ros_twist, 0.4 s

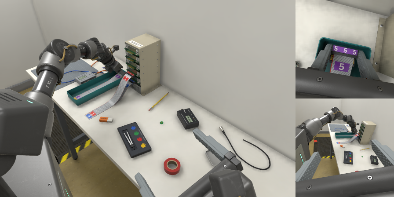R 314 -61 435, 5 98 -20, 94 2 35, 110. L 564 800 31, 52 13 -85, 24 -97 0, 54. Base. Camera 175 -240 748, 36 68 -64, 88 -48 -1

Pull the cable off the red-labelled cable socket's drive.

right_twist: {linear: {x: 0.000, y: 0.000, z: 0.000}, angular: {x: 0.00, y: 0.00, z: 0.00}}
right_gripper: {position: 0.110}
left_twist: {linear: {x: 0.000, y: 0.001, z: 0.001}, angular: {x: 0.00, y: 0.00, z: 0.00}}
left_gripper: {position: 0.069}
cmd_vel: {linear: {x: 0.000, y: 0.000}, angular: {z: 0.000}}
